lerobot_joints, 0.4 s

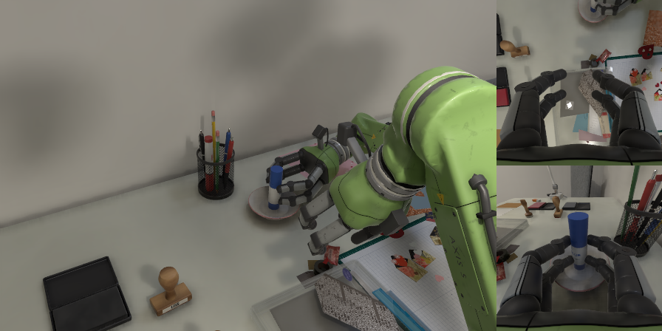R joints 50 6 37 32 114 -119 23, 521 -354 54, 62 75 -24, 77 -64 0, 19, tips 18 -17 147, 18 17 146, -18 16 146, -18 -16 146. L joints -43 7 18 117 116 156 -164, 402 -121 181, 29 -34 -90, -79 -61 -2, 37, tips 18 27 147, 18 -27 147, -18 -29 146, -18 29 147. Torso joints 657. Camera 422 312 566, 20 -80 -56, -96 -26 3
{"right_j1.pos": 50.4, "right_j2.pos": 5.9, "right_j3.pos": 37.2, "right_j4.pos": 32.2, "right_j5.pos": 114.2, "right_j6.pos": -118.9, "right_j7.pos": 23.1, "right_grip.pos": 15, "right_thumb_x.pos": 18.0, "right_thumb_y.pos": -17.2, "right_thumb_z.pos": 146.6, "right_index_x.pos": 18.4, "right_index_y.pos": 17.3, "right_index_z.pos": 146.4, "right_middle_x.pos": -18.4, "right_middle_y.pos": 15.8, "right_middle_z.pos": 145.8, "right_ring_x.pos": -18.4, "right_ring_y.pos": -15.9, "right_ring_z.pos": 146.3, "left_j1.pos": -43.1, "left_j2.pos": 7.1, "left_j3.pos": 17.7, "left_j4.pos": 117.3, "left_j5.pos": 116.4, "left_j6.pos": 155.8, "left_j7.pos": -164.1, "left_grip.pos": 30, "left_thumb_x.pos": 18.4, "left_thumb_y.pos": 26.6, "left_thumb_z.pos": 146.7, "left_index_x.pos": 18.4, "left_index_y.pos": -26.8, "left_index_z.pos": 146.6, "left_middle_x.pos": -18.4, "left_middle_y.pos": -29.2, "left_middle_z.pos": 146.0, "left_ring_x.pos": -18.4, "left_ring_y.pos": 29.3, "left_ring_z.pos": 146.6, "t1.pos": 657.1}

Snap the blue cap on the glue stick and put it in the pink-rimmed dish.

{"right_j1.pos": 50.4, "right_j2.pos": 6.5, "right_j3.pos": 36.3, "right_j4.pos": 31.7, "right_j5.pos": 113.7, "right_j6.pos": -118.4, "right_j7.pos": 22.3, "right_grip.pos": 3, "right_thumb_x.pos": 18.6, "right_thumb_y.pos": 0.5, "right_thumb_z.pos": 139.0, "right_index_x.pos": 19.4, "right_index_y.pos": -8.6, "right_index_z.pos": 134.4, "right_middle_x.pos": -17.4, "right_middle_y.pos": -10.8, "right_middle_z.pos": 132.3, "right_ring_x.pos": -17.4, "right_ring_y.pos": 9.2, "right_ring_z.pos": 135.1, "left_j1.pos": -43.0, "left_j2.pos": 7.1, "left_j3.pos": 17.5, "left_j4.pos": 117.3, "left_j5.pos": 116.6, "left_j6.pos": 155.6, "left_j7.pos": -164.0, "left_grip.pos": 29, "left_thumb_x.pos": 18.4, "left_thumb_y.pos": 26.2, "left_thumb_z.pos": 147.0, "left_index_x.pos": 18.4, "left_index_y.pos": -26.7, "left_index_z.pos": 147.2, "left_middle_x.pos": -18.4, "left_middle_y.pos": -29.8, "left_middle_z.pos": 145.7, "left_ring_x.pos": -18.4, "left_ring_y.pos": 29.2, "left_ring_z.pos": 146.7, "t1.pos": 657.0}
